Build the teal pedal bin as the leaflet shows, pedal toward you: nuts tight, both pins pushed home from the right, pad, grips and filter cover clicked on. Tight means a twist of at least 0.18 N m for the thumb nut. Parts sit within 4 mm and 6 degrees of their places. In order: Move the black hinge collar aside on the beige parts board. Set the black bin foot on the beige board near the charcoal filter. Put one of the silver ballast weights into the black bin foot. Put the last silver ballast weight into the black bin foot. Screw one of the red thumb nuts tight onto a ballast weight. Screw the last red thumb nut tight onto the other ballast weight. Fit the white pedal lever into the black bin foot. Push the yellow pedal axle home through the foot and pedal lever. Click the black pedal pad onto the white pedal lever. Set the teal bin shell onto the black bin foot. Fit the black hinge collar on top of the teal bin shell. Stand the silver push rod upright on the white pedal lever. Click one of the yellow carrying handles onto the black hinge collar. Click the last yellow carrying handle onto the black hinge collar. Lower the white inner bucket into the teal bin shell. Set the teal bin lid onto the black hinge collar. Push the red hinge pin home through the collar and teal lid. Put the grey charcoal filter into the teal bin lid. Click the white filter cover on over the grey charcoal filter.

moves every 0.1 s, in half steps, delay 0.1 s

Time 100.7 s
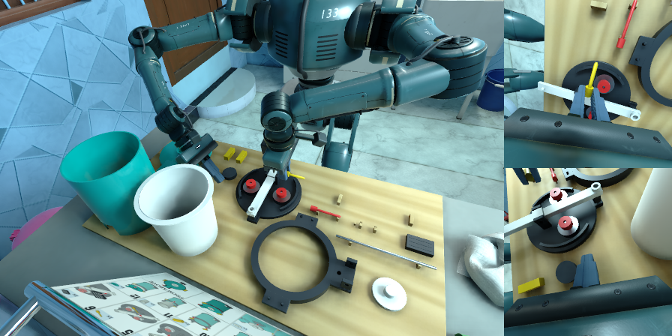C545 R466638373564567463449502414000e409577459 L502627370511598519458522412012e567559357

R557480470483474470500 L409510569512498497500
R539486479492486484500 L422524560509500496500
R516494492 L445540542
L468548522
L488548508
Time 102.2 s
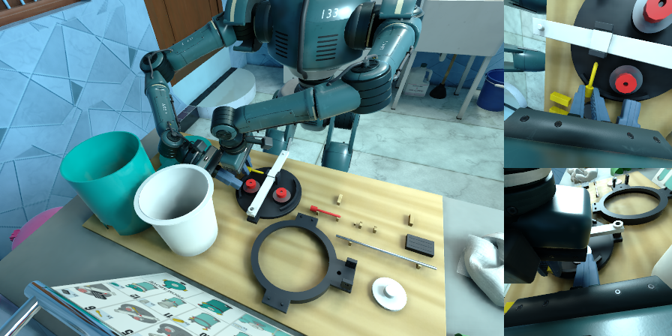C545 R477638368581550469464500407000e413586454 L481639385514595527459530414012e546569366

R502508499
R502506499
hold
hold
L503500496501498502500
L505498496501494502500
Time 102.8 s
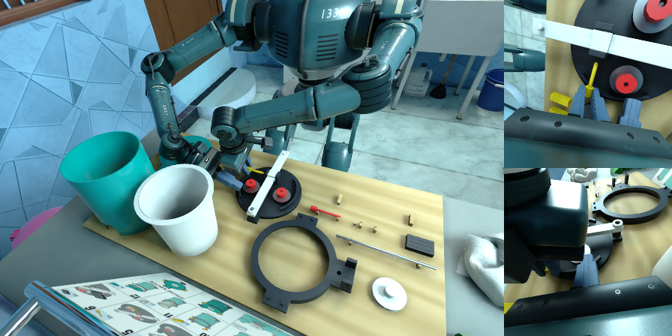C545 R477639367581549468464499407000e414587454 L481639385514595527459530414012e547569365

L508498494
L509500496
L511500495
L513500494
L515500490
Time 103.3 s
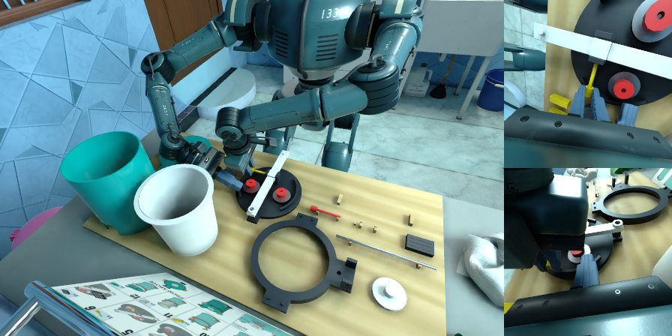C545 R477639367581549468464499407000e414587454 L484639384512595527461530413012e550568363

L516500492
hold
L504502498
hold
L500500500
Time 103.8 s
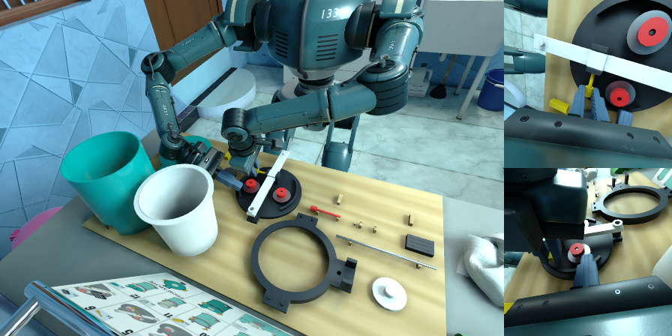C545 R477639367581549468464499407000e414587454 L487639383513595527461530413012e552568362

L502500499
L509500496
L519500489
L524500486
L523500489
L516500492
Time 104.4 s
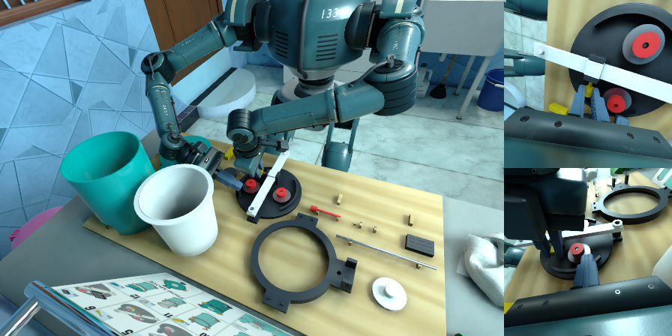C545 R477639367581549468464499407000e414587454 L491639381512595527461530413012e557567360

L509500496
hold
L502500499
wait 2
L502500499500500500512
hold
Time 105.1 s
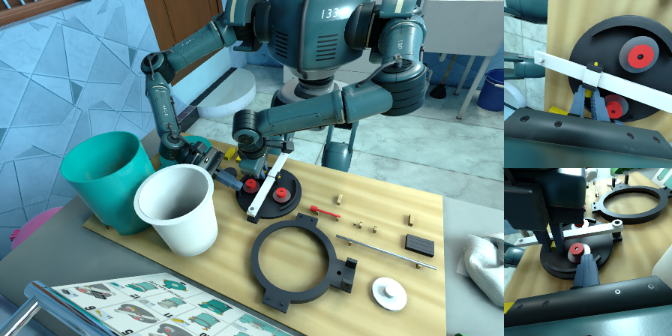C545 R477639367581549468464499407000e414587454 L493639380512595527461530413012e558567360

hold
hold
R497496504 L496490497
R492476506 L492472493
R483462506503512507500 L497458484500502500500
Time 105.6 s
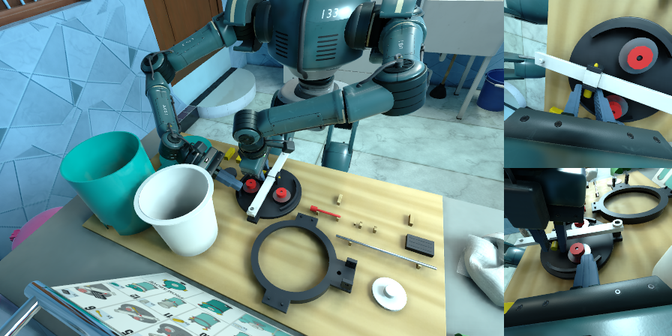C545 R476638368581550469464500407000e413586454 L493637380512595527461530413024e558566360

R474466506512536521500e475428530 L513452472500506500500
R475476508518548527500e476404525 L529458464498510501500
R479484508516544523500e488410508 L541476465496516502500
R481494507516540519500 L543490466496522502500
R481496507517538516500 L544496468496524502500
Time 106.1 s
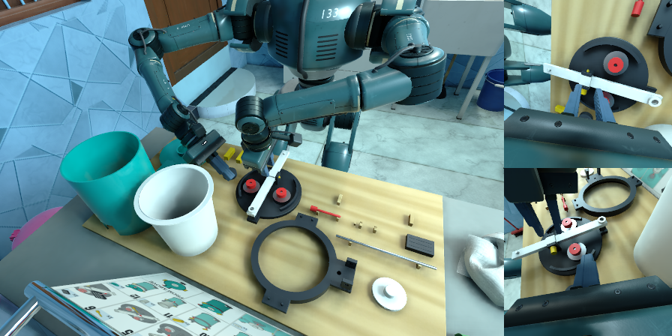C545 R471631370557567453436500423000e409564459 L499627372514596524452528417024e566560357

R481494507519538515500 L544496468496524502518
R478494510520540515500e518426478 L548498466495526503500
R477496513522542514500e510466489 L551502464495530504500
R477498513525546515500e500500496 L553506463495532504500
R474496515528550513500e506508484 L560506460495536504518
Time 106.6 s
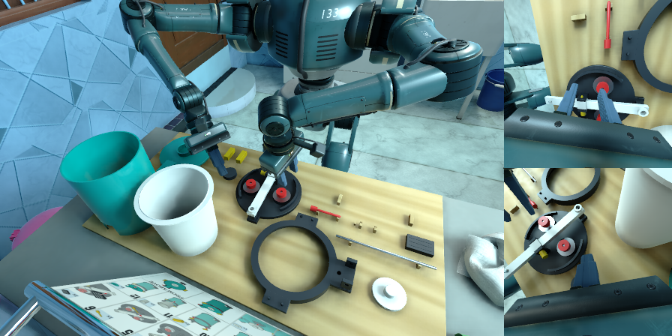C545 R465629373528583451412501452000e411550454 L512627362516597517431523431042e578558355

R468494522539564512500 L578510449494546505500
R468492531548576508500 L593512440495554507523
R470490534552580502500 L600514436495558509500
R473492535549574496500 L598514435496560511500e603500515
R476490534539560492500 L596514436496560511500e604502523
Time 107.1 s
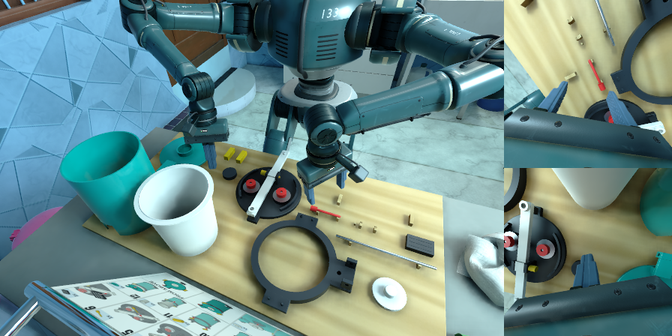C545 R457627380499598483401502516000e416545446 L536630347513599505406514470074e604559356

R482490527525542492500 L597514438499560512500e598506528
R492496515513520496500 L597514440501560511500
L599516439500558509500
R500502500 L599520439502554508500
L592522442502548508500
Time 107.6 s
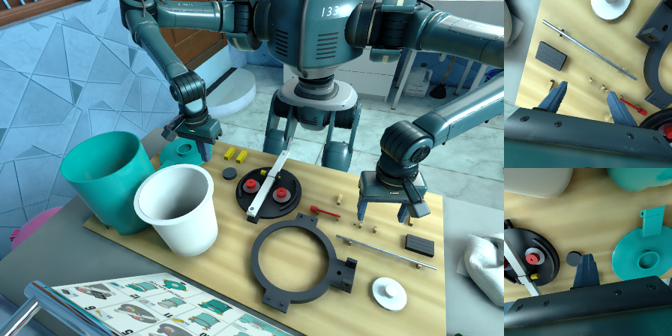C545 R454626385501600500409501541000e417545445 L564634330503600499403503525074e628562366

L573524454500530504500
L551520469501514502500
L524510486
L507502497
hold
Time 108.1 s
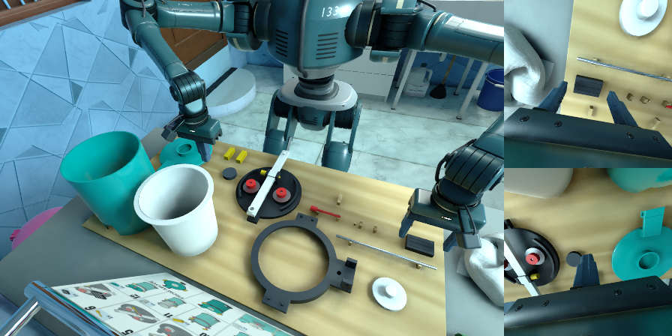C545 R454626385501600500409501541000e417545445 L578639322499600500410499543074e633564369

hold
L498512501
L497524504
L499526503498500501500
L500520500
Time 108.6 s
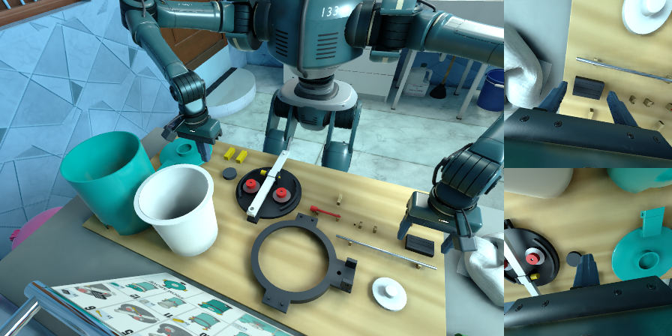C545 R454626385501600500409501540000e417545445 L578643322499600500410500543074e632565369

L500514500
L499510498
L500506500
hold
hold
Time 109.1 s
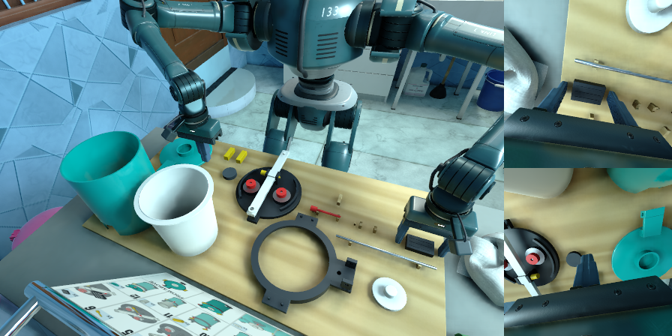C545 R454626385501600500409501540000e417545445 L578645322499600499410500543074e632566369

L500500500500500500460
L500500500500500500460
L500500500500500500460
L500500500500500500460
L500500500500500500460
